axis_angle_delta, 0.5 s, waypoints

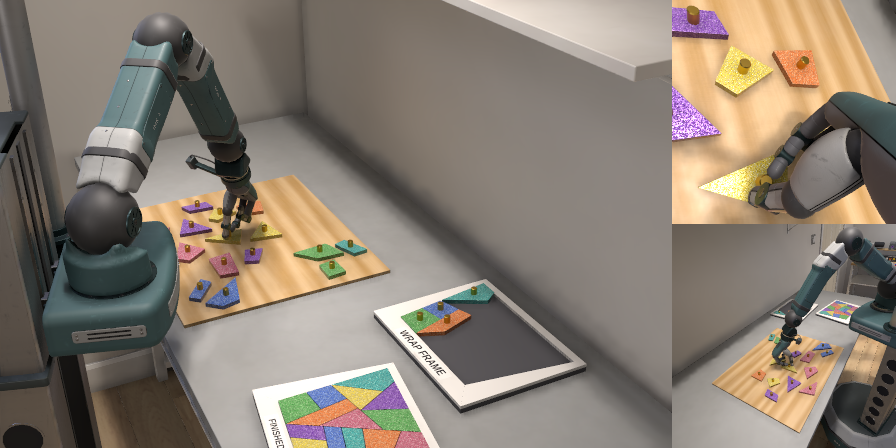R 247 508 24, -26 -21 -94, 56 76 -33, 6, tips 19 19 125, 20 40 114, 5 40 64. Base. Camera 302 -1335 985, 8 88 -46, 99 -11 -4

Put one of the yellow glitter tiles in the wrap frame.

position: 5.4 -4.5 4.3; rotation: -0.18 -0.28 -0.94 3.8; gripper: 0.0; thumb: 0.0 0.4 0.0; index: 0.0 -0.3 -0.2; middle: 0.0 0.0 0.0
base: 0.0 0.0 0.0
